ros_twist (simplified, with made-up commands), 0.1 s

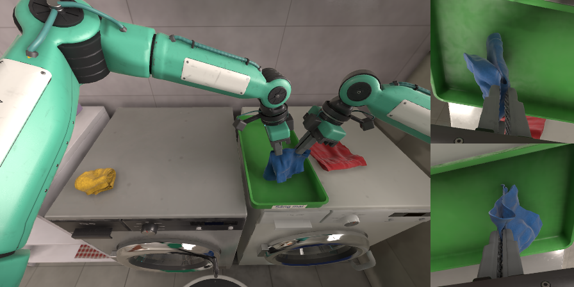R 497 -260 123, -1 31 -95, -100 0 1, 3. L 496 -192 123, -3 -31 -95, 100 1 -3, 8. Base. Head 0 45. Camera 135 -3 510, 71 0 -71, 0 -100 0

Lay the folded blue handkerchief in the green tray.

right_twist: {linear: {x: 0.091, y: 0.000, z: -0.113}, angular: {x: 0.01, y: 0.42, z: 0.01}}
right_gripper: {position: 0.001}
left_twist: {linear: {x: 0.093, y: -0.001, z: -0.111}, angular: {x: 0.01, y: 0.42, z: 0.01}}
left_gripper: {position: 0.008}
cmd_vel: {linear: {x: 0.000, y: 0.000}, angular: {z: 0.00}}
head: {pan: 0.00, tilt: 0.00}
